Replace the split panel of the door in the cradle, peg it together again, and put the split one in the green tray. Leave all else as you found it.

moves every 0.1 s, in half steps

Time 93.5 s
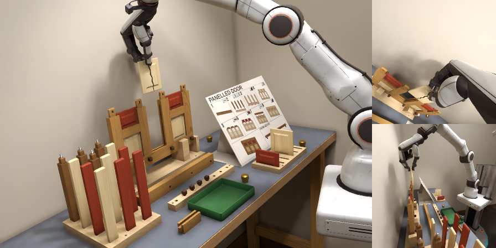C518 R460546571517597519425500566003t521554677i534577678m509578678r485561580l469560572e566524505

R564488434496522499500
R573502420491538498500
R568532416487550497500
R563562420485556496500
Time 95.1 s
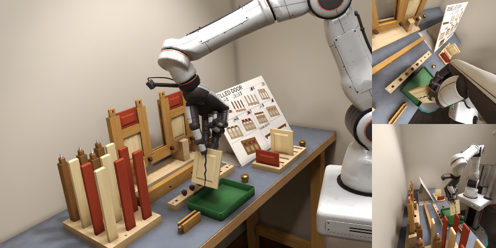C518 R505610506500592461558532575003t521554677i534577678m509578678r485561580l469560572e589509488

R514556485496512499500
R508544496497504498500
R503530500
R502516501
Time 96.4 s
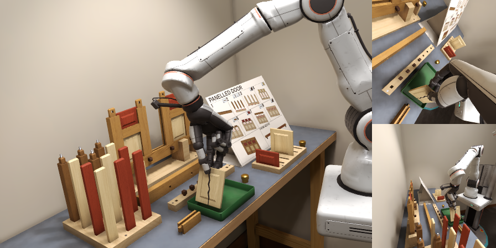C518 R506625505499591460561532573003t521554677i534577678m509578678r485561580l469560572e584511489

R503532502
R503526502
R503516500
R503506500i497489496
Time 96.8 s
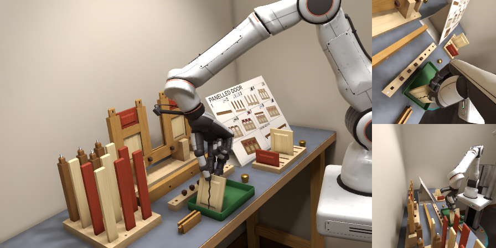C518 R506630505498592460561533572003t521554677i534577678m509578678r485561580l469560572e583511489

Rt502515495i498492497m499494497
R503500502t501505499i499497499m500498499
R505502504t500499500i500501500m500501500
R505506504t500499500i500501500m500501500
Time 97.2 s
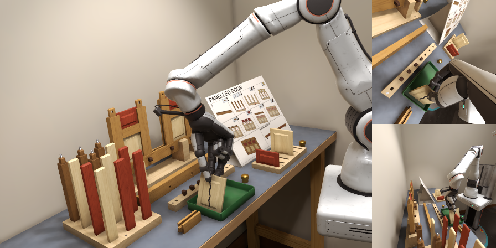C518 R507630505498592460561533572006t521552677i534579678m509579678r485561580l469560572e583511489

R505508504t500498500i500502500m500502500
R506510505t500498500i500502500m500502500
R506508505t500495500i500506500m500506500r500499502l500499502
R508508506t500490500i500511500m500511500r500500505l500500504
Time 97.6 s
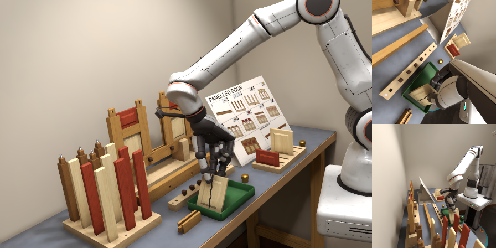C518 R508633506498592460561533572014t521548677i534583678m509584678r485560581l468559573e582512489

R508510506t500486500i500515500m500515500r500498505l500498505
R509516507t500487500i500514500m500513500r501495506l501497508
R510522510m500508500r500497506
R510526513r500498505l501500503
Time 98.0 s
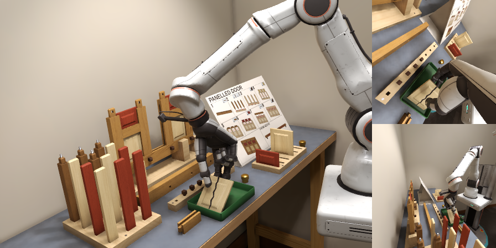C518 R509637508498592460561533572043t521534677i534599678m509599678r486556589l469556582e582512490

R513528513l501500502
R511530511r500500503l501500502
R510528510
R508526509r500501502l501499502
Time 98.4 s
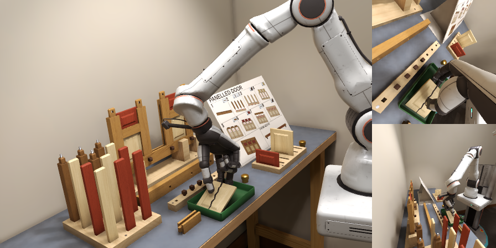C518 R511644510498591460561533572045t521533677i534599678m509599678r486556592l470556584e579513491

R511524509r500501502
R513516513
R516508518
R518502519
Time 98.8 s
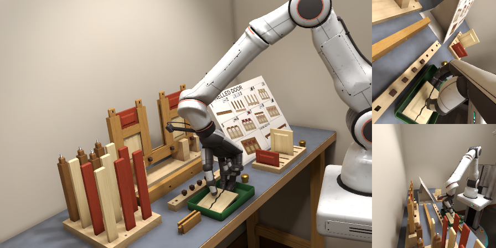C518 R513647513498591460561533572045t521533677i534599678m509599678r486557594l470555585e579513493

R519502518
R515500517
R509498512
R505498504
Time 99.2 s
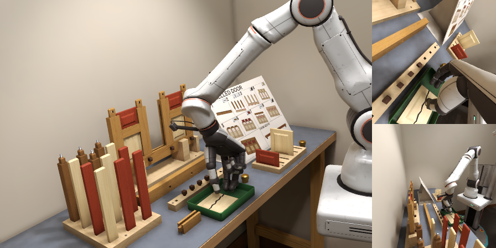C518 R516647516498591460561533572044t521533677i534599678m509598678r486557594l470555585e580513493

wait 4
R504500501m500502500
hold
hold
hold
R501490498
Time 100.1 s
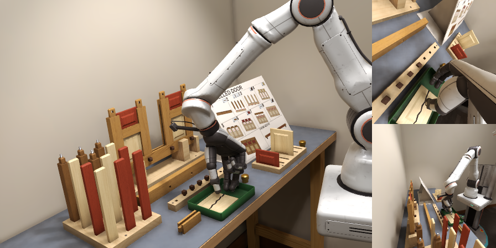C518 R517647516498592460561533572044t521533677i534599678m509599677r486557594l470555585e580513493

R498478496m499503501
R493456492m500501501
R493436489m500499500
R493420489
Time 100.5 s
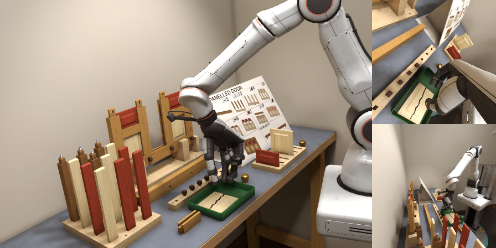C518 R515636515498592460561533572045t521533677i534599678m509600678r486557594l470555585e584511492

R498416493t501504500i500497500m500496500
R508424509501498498500t501506500i500494500m500495500
R525438527504498495500t500506500m500495500
R545456550505500494500t500505500i500495500m500494500
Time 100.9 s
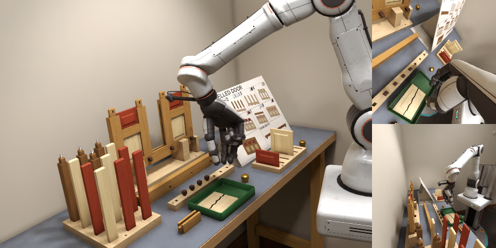C518 R518621518500593462561530573034t521539677i534593678m509594678r486557594l470555585e592508490

R561472568506502492500t500505499i500497499m500497499r500500499l500500499
R576484585507500491500t500502500i500498500m500498500r500499500
R583490592509500492500r499500500
R586494598510500490500r500500501
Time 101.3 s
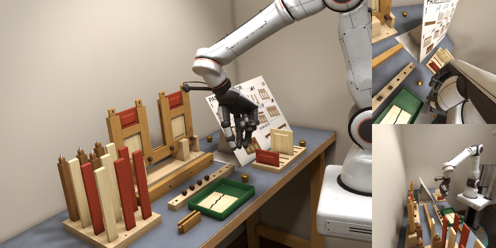C518 R534618536504594467563523574028t522542677i534591678m509592678r486557594l470555584e600506491

R586494595511500489500
R586494595511500489500l501500500
R583494595513500490500
R586494595513500490500
